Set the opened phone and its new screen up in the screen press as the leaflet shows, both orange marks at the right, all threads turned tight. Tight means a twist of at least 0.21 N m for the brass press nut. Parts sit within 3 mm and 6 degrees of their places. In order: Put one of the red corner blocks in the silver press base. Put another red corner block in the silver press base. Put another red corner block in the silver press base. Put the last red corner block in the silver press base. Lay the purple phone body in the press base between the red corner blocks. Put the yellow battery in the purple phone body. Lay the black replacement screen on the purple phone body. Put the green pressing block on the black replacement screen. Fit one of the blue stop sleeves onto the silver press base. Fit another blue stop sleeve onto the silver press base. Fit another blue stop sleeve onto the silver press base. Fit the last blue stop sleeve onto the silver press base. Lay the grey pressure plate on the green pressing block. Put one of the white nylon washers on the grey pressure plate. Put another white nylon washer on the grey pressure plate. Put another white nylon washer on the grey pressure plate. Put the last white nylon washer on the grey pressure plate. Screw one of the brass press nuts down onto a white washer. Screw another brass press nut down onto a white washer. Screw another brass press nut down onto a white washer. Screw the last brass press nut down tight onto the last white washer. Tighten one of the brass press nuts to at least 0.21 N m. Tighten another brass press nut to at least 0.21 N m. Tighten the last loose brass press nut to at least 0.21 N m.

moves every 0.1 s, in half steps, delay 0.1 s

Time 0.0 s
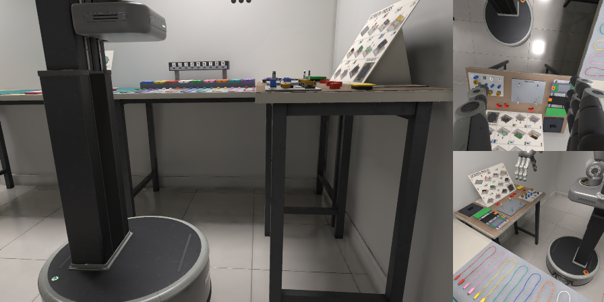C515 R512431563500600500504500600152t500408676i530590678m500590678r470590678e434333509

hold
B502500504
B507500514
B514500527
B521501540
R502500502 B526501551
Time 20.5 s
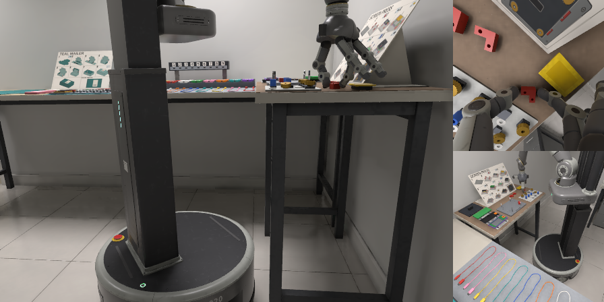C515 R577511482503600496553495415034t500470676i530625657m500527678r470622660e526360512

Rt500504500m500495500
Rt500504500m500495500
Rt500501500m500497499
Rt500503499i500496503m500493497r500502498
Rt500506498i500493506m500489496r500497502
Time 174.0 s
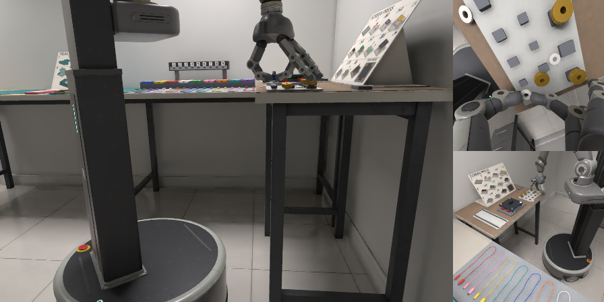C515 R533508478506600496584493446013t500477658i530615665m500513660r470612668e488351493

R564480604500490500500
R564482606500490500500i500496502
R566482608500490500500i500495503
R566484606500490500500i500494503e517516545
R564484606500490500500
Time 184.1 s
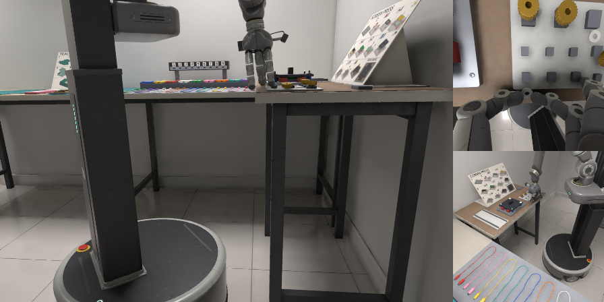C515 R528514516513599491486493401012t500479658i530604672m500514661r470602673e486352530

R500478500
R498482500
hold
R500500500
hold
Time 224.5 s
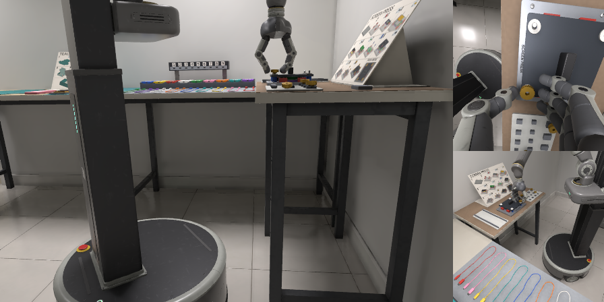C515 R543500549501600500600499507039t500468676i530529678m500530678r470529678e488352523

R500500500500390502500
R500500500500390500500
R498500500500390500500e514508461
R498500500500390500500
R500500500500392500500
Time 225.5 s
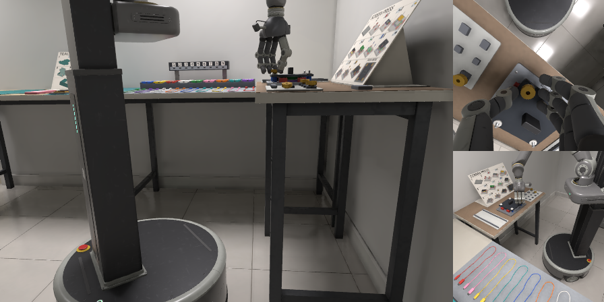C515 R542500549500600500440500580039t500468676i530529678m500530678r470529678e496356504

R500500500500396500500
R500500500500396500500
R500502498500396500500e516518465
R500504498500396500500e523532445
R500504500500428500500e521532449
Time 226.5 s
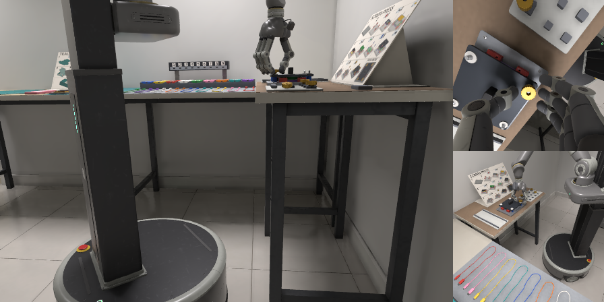C515 R542501549500600500409500459039t500468676i530529678m500530678r470529678e502365488

R500500500500502500500t500502500i500499500m500499500r500499500
R500500500500506500500t500510498i500495499m500495499r500495499
R500500500500520500500t500504500i500496500m500499500r500495500
R500500500500538500500t500500501i500496500m500500501r500496500
R500500500500566500500t500497501i500497501r500496501e486478533
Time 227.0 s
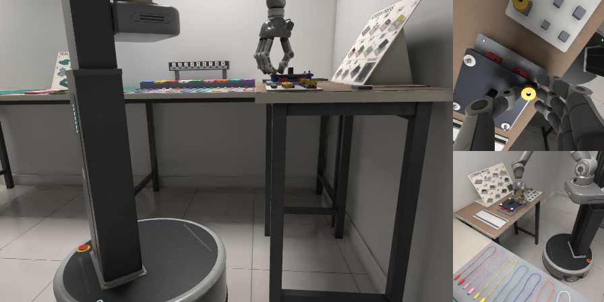C515 R542501549500600500406500467027t500475675i530523677m500525678r470523677e502364489

R498500500500592500500t500504499i500499500m500497499r500499500
R500498502500604500500t500514495i500495498m500492497r500495498
R500500502500606500500t500523491i500490496m500487496r500491496
R500500500500606500500t500521492
R498498502500608500500t500518493
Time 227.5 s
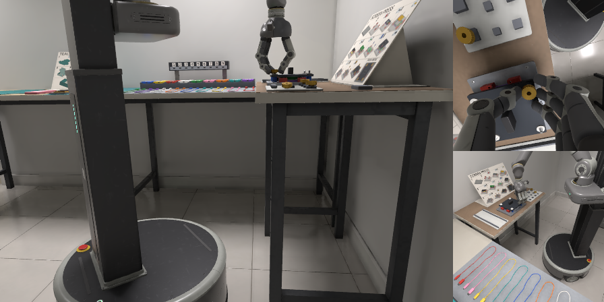C515 R543501549500600500413500549024t500477675i530517676m500524678r470516676e499359498

R496498504500610500500t500515494i500499500m500487496r500499500
R496498504500610500500t500513495i500501501
R498500506500608500500i500502501m500488496r500501501
R500500506500610500500t500512496r500501501
R500498506500610500500t500511496i500502501m500489497r500501501
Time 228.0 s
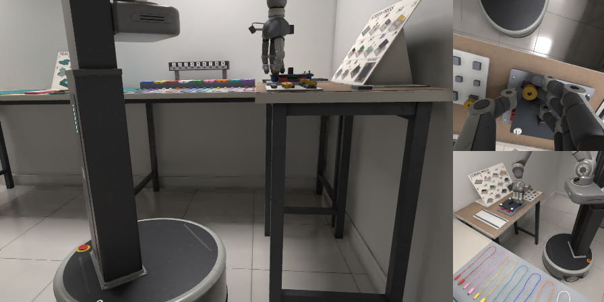C515 R543501548500600500499500600024t500478675i530513675m500524678r470512675e495356507

R500498506500608500500
R502500506500608500500t500511496m500490497r500501500e488494531
R504500506500610500500i500501500
R504500504500610498500t500511496r500501500
R504500504500608498500m500491498
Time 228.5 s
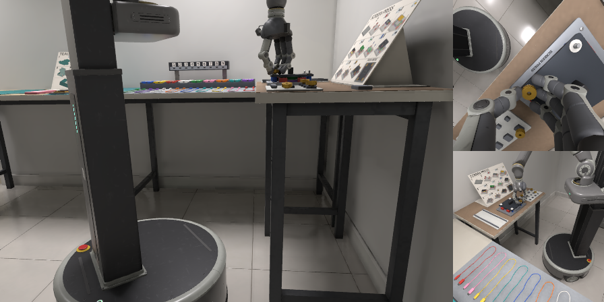C515 R542501548499600500587500549024t500477675i530514676m500524678r470514676e491354517

R504500504500608500500
R506500502500610500500t500512496
R506500502500610500500
R506500502500610498500
R506500500500608498500e488500533
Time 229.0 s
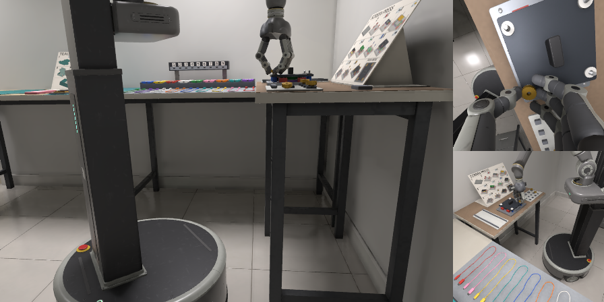C515 R542501549499600500585501448024t500477675i530515676m500524678r470514676e487353527

R504500500500608500500m500491497
R504500498500610500500t500511496
R504500498500610500500
R502500498500610500500
R502500496500610500500m500489497
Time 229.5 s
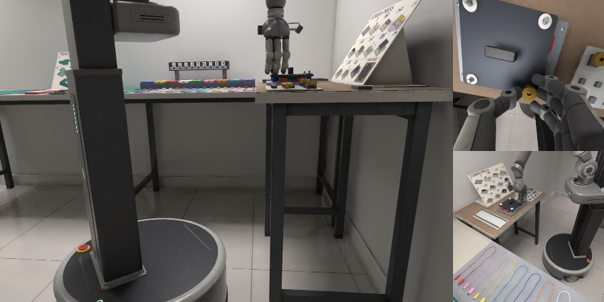C515 R542501549500600500496500400024t500477675i530515676m500524678r470514676e483353538

R500500496498610500500e484510539
R500500498498608500500
R498500498500610500500
R498502498500610500500
R498502498500610500500
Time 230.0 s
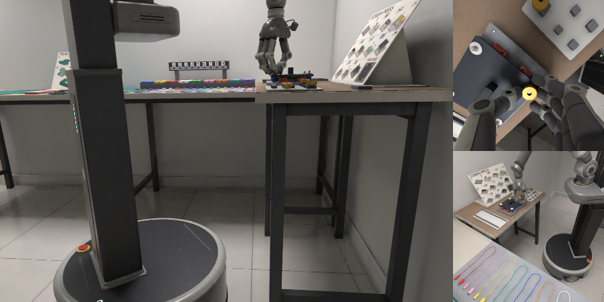C515 R543501549500600500410500455024t500477675i530515676m500525678r470514676e479356549

R498500500500606500500
R496500500500570500500
R496500500500526502500
hold
R496500502500500500500
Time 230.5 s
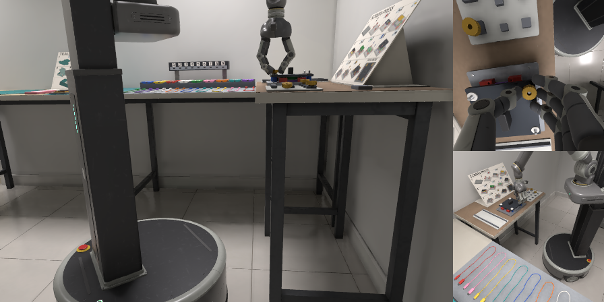C515 R543501549500600500404500528024t500477675i530515676m500524678r470514676e475361559

R496500502
Rt500509497m500491497
Rt500504499m500496499
R496500502500496500500t500499500m500501500
R496498502500484500500t500498500i500502500m500502500r500502500e496502506
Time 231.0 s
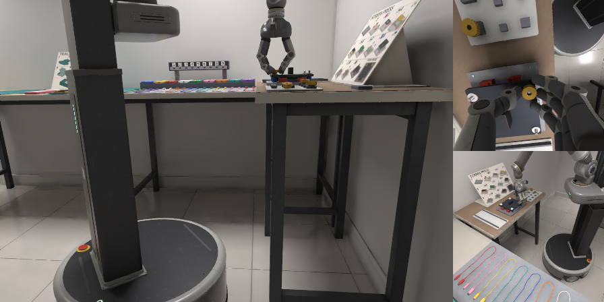C515 R543501549500600500404500529025t500476676i530515676m500525678r470514676e475361559

R498498500500470502500t500497500i500504500m500503500r500504500e493506512
R498498500500450502500t500497499i500505500m500504500r500505500e498502504
R498498500500428500500t500494500i500510501m500505500r500510501
R500500498500416500500t500493500i500510502m500502500r500510502
R500500498500406500500t500496501i500508502r500509502
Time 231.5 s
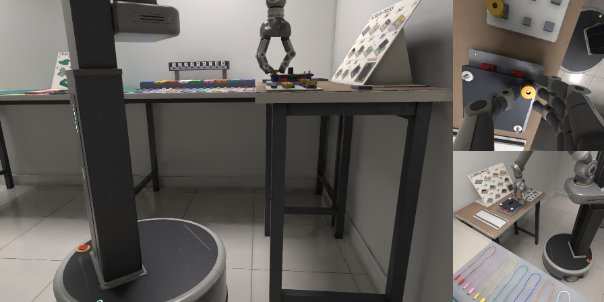C515 R542500549500600500402500482036t500471676i530523676m500530679r470522676e474360559

R500500500500396500500t500499500
R500500500500390500500i500502500
R502498498500390500500i500502500
R502498498500390500500r500501500
R500500500500390500500
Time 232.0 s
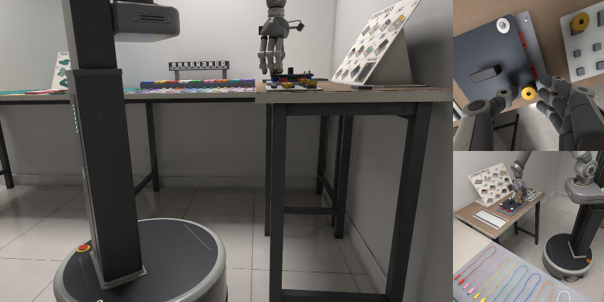C515 R543500549500600499464499407038t500468676i530529678m500530679r470529678e479356547

R500500500500390500500
R500500500502390500500
R502498500502390500500e519492451
R500500500500392500500
R502500500500392500500
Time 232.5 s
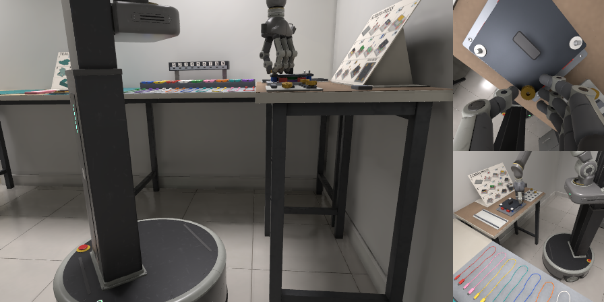C515 R543500549500600500565500424038t500468676i530529678m500530679r470529678e484353535

R500500502500390500500
R500498500500390500500
R500498500500392500500
R500500500500392500500
R500500500500390502500
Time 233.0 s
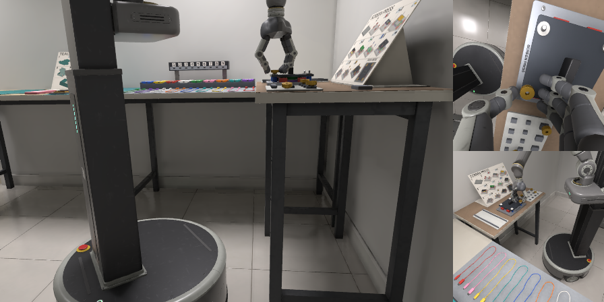C515 R543500549501600500598499520038t500468676i530529678m500530679r470529678e488352525

R500500500500390502500
R500500500500390500500
R498500502500390500500
R498500502500392500500
R500500500500392500500
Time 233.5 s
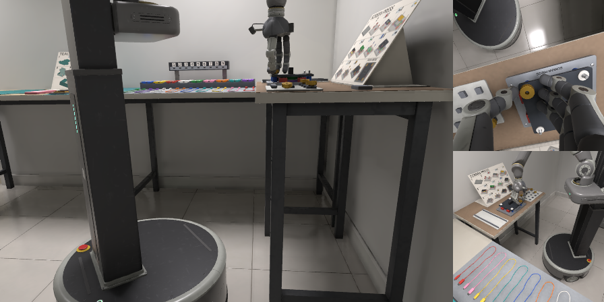C515 R543500549500600500530500596038t500468676i530529678m500530679r470529678e492353515

R498500500500390500500
R498500498500390500500e516510459
R498500498500390500500
R500500500500390500500
R500500500500390500500
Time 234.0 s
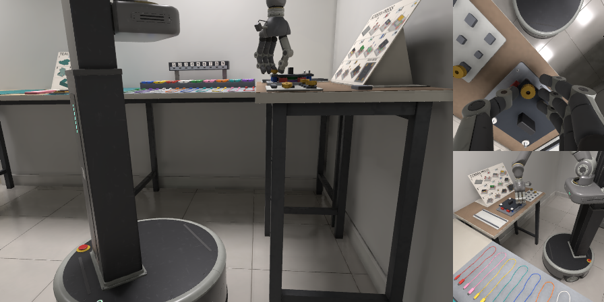C515 R542500549500600500431500572038t500468676i530529678m500530679r470529678e496356505

R500500500500392500500
R500500500500396500500
R500502500500396500500e516522459
R498504498500400500500e526538437
R500502498500436500500e521532447
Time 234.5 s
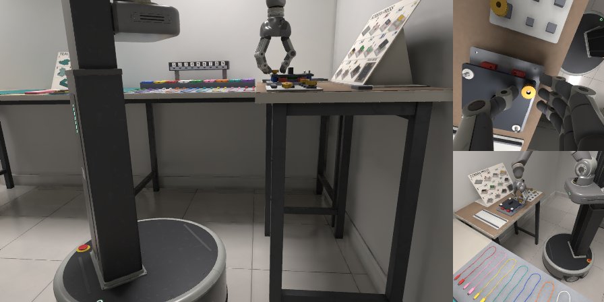C515 R542500549500600500403500477038t500468676i530530678m500530679r470529678e500360495

hold
R500500502500498500500
hold
Rt500503500i500497500m500496499r500497500
Rt500510500i500490500m500494499r500490500
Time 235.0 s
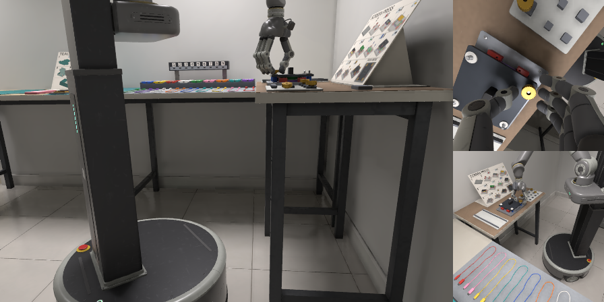C515 R542501549500600500409500459038t500468676i530529678m500530678r470529678e502364488

R500500502500502500500t500510500i500490500m500494500
Rt500505500i500495500m500495500r500495500
R500500500500504500500t500501500i500501500m500501500r500500501
R498502500500518500500t500507497i500498499m500496498r500498499
R498502500500536500500t500515495i500494498m500492498r500493498
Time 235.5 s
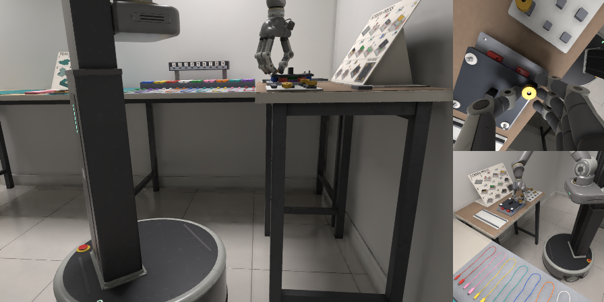C515 R543501549500600500407500463027t500475676i530522678m500525678r470521678e502364489

R498500500500562500500t500518493i500491497m500490497r500491497e488482531
R498500500500588500500
R496500500500600500500i500495499m500489497r500496499
R496500500500604500500t500513495i500499500
R496500502500606500500t500512496m500489497r500501500
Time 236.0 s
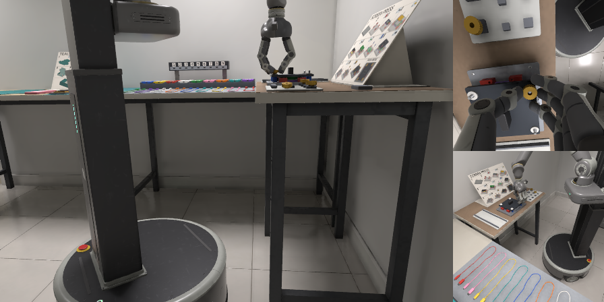C515 R543501549500600500406500535024t500478675i530512675m500525678r470512675e500360496

R496498504500608500500t500511496m500490497
R496500504500610500500t500510497i500502501m500490498
R498500506500612500500m500491498
R498500506500612500500t500510497r500501501
R500500506502610500500m500492498
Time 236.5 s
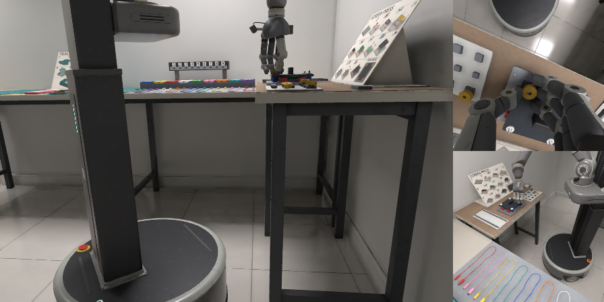C515 R543501549500600500484500599024t500477676i530514676m500524678r470513676e496356505

R500500506502610500500t500510496i500501500m500493498
R500500506500610500500r500501500
R502500506500610500500t500509497
R504500506500612498500i500501500
R504500506500612498500t500510497
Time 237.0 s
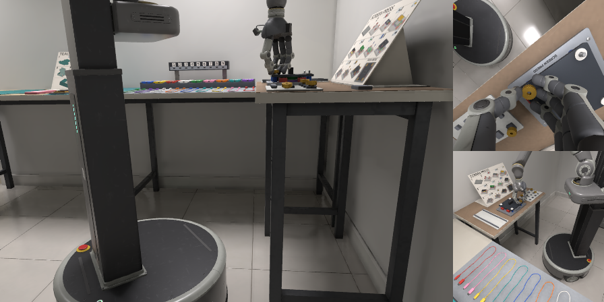C515 R542501548499600500579500562024t500477676i530515676m500524678r470515676e492354515

R504500504500610500500
R506500504500610500500t500511496r500499500
R506500502500610498500i500499500
R506500502500610498500m500493498
R506500502500610498500
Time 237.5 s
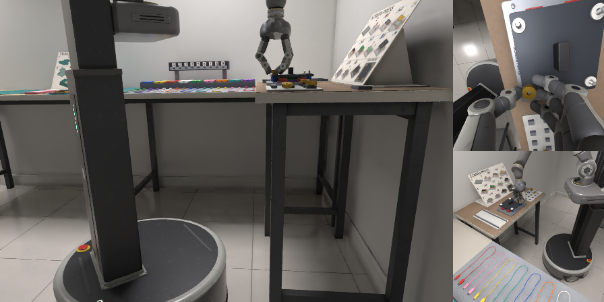C515 R542501549500600500592500461024t500477676i530515676m500524678r470514676e488353526

R506500500500610498500
R504500500500612498500e486502531
R504500498500612500500
R504500498500610500500t500510497
R504500498500610500500m500492498
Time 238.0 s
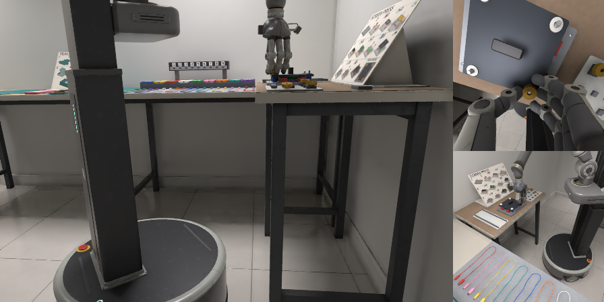C515 R542501549500600500511500401024t500477675i530515676m500525678r470514676e484353535

R502500496500612500500
R500500496500612500500t500509497
R500500498498612500500i500501500r500501500
R498500498498610500500
R498500498500610500500
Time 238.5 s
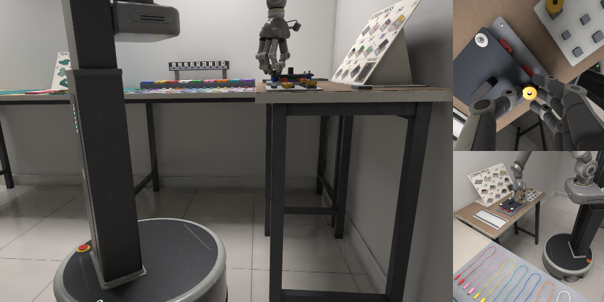C515 R543501549500600500419500442024t500477676i530515676m500525678r470514676e479356547

R498502498500612500500e484516543
R496500500500610500500
R496500500500580500500
R496500502500536500500
hold
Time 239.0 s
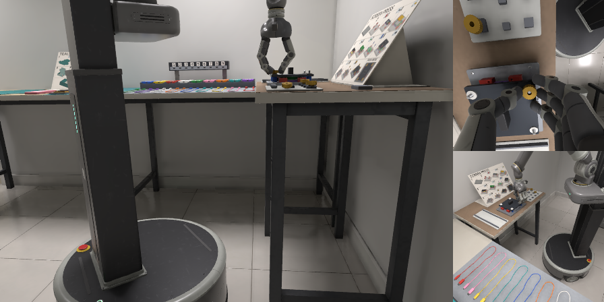C515 R543501549500600500404500527024t500477676i530515676m500525678r470515676e475360558

hold
Rt500506498m500494498
R496498502t500502500m500498500e495506510
Rt500499500i500501500m500501500r500501500e491508514
R498494502t500498500i500503500m500503500r500503500
R498480498500496502500t500497499i500504500m500504500r500504500e485500511
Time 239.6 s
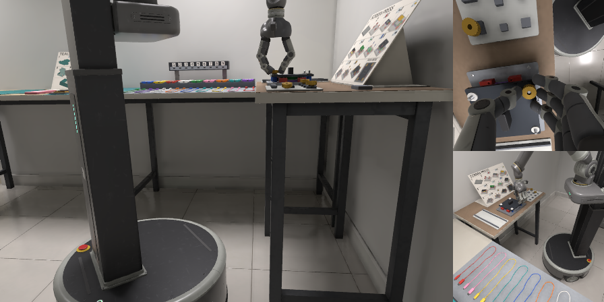C515 R543501549500600500404500528026t500476676i530516676m500525678r470515676e474362561

R503468490500486502500t500497499i500506500m500505500r500506500e483496509
R515474475500460502500t500494500i500509501m500504500r500510501
R529486454500434502500t500495500i500509501m500501499r500510501
R536496438500418504500i500507502r500507501
R536502436500410504500m500499500r500504501
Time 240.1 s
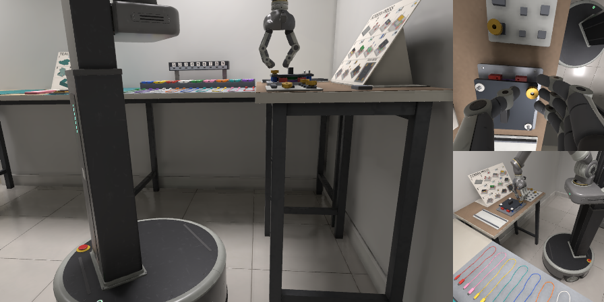C515 R546495544499600500400499499037t500470676i530525677m500530678r470525677e475359557

R536506438500408502500
R536506436498408502500i500501500
R534506436496408502500
R534506438498408502500
R534508440498414502500
